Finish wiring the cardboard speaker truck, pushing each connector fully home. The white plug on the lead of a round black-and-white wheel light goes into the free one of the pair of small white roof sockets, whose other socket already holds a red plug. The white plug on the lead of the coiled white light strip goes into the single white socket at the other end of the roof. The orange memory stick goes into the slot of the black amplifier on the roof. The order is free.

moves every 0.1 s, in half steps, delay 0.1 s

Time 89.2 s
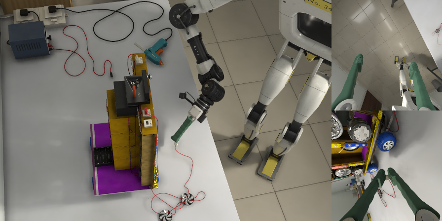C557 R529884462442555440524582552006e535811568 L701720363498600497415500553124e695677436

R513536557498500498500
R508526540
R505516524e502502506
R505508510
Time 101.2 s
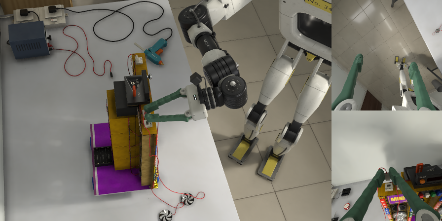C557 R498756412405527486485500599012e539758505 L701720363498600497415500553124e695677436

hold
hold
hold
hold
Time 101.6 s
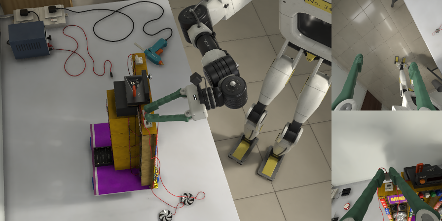C557 R498756412405527486485500599012e539758505 L701720363498600497415500553124e695677436

R504508500498498498500
R510516499494498498500
R508518500492500498500
R504516502494500500500
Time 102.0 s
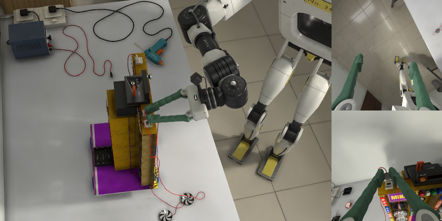C557 R500758412405528484484502599012e538759505 L701720363498600497415500553124e695677436

R502512500
R500508500
hold
R500502500500500498500
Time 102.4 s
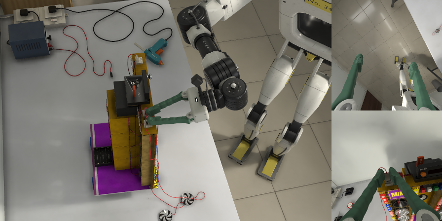C557 R500761412405527483484505599012e538761506 L701720363498600497415500553124e695677436

hold
hold
hold
hold
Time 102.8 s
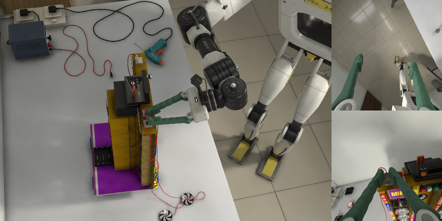C557 R500761412405528483484505599012e538761506 L701720363498600497415500553124e695677436

hold
hold
hold
hold
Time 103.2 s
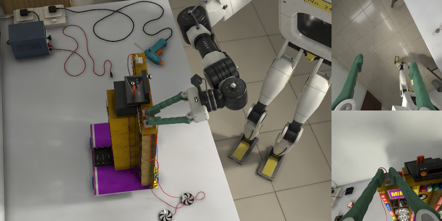C557 R500761412405528483484505599012e538761506 L701720363498600497415500553124e695677436

R498502500
R496506500498502502500
R496508500
R498506498
R498504498
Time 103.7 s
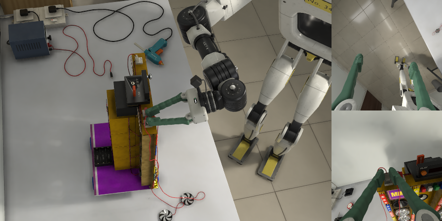C557 R499762412405527484485506599012e538761506 L701720363498600497415500553124e695677436

R498504500
R498504502502500502500
hold
R500504500500500502500
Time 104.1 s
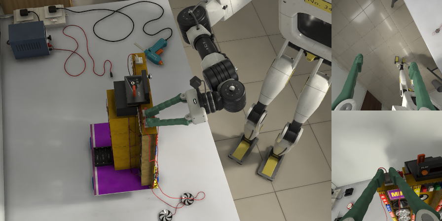C557 R499763412405527484485505599012e538761506 L701720363498600497415500553124e695677436

hold
hold
R500498500
hold
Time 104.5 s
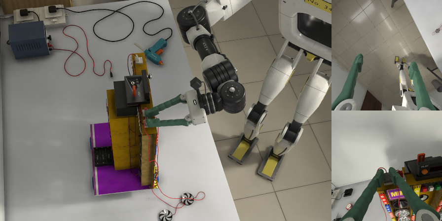C557 R499763412405526484485505599012e538761506 L701720363498600497415500553124e695677436

hold
R502502498502500506500
R504504498505500512500
R504506498505500514500
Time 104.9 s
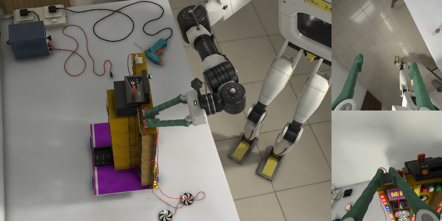C557 R499763412404523484485503599012e538760506 L701720363498600497415500553124e695677436

R502506500505500512500
R500510500502500508500
R502514500
hold
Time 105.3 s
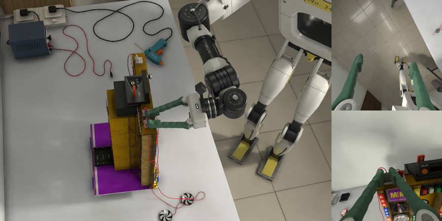C557 R499763412402515485485500599012e537758506 L701720363498600497415500553124e695677436

hold
hold
hold
hold
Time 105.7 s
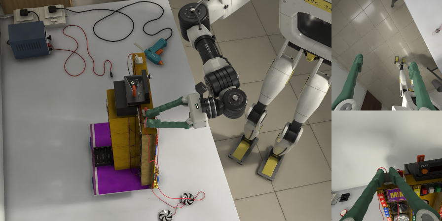C557 R499763412402515485485500599012e537758506 L701720363498600497415500553124e695677436

R502518496
R502522496
hold
R500524498
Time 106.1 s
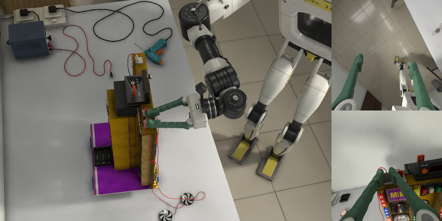C557 R500764412402515485485501599012e538758506 L701720364498600496415500553124e695677436

hold
R500522496
R500520496
R500514498
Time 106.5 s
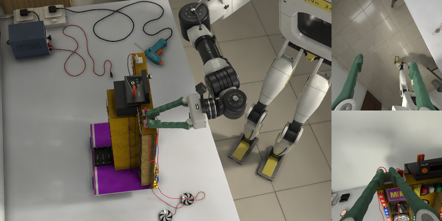C557 R500764412402515485485501599012e537758506 L701720364498600497415500553124e695677436

R500508498
R500502498
R500500500
R500498500
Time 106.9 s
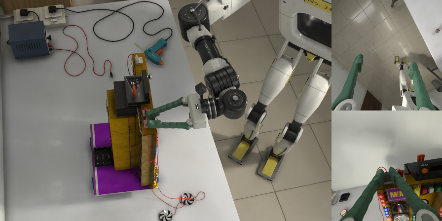C557 R500764411402516485485500599012e537758506 L701720363498600497415500553124e695677436

R500496500
hold
hold
R500502500
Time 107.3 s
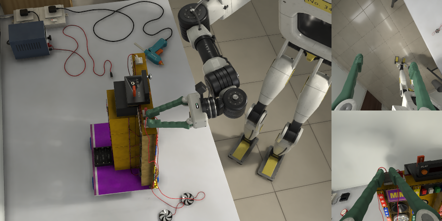C557 R500763412402516485485500599012e537758506 L701720363498600496415500553124e695677436

hold
hold
R498498502500500498500
R500494502500500494500
R500492500497500486500
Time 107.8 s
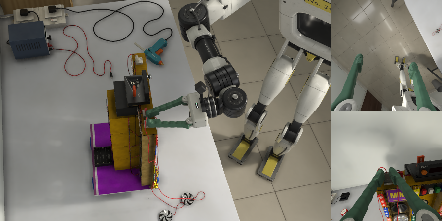C557 R499763412403517485485500599012e537758506 L701720363498600497415500553124e695677436

R500494500495498482500
R498500500495498486500
R498506500498500492500
R498506500
